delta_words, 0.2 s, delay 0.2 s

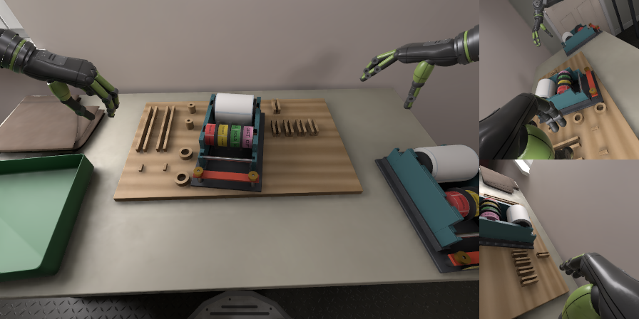R 352 326 471, -19 98 6, -68 -17 71, 96, tips 15 -12 123, 21 106 124, 4 107 126, -12 107 121, -28 104 102. L -305 327 390, 14 99 1, -97 14 -21, 30, tips 15 -24 124, 24 -69 126, 6 -69 125, -10 -40 66, -21 -39 60. Base. Head 0 52. Camera 547, 0 78 62, 100 0 0

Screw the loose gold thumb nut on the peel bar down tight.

done
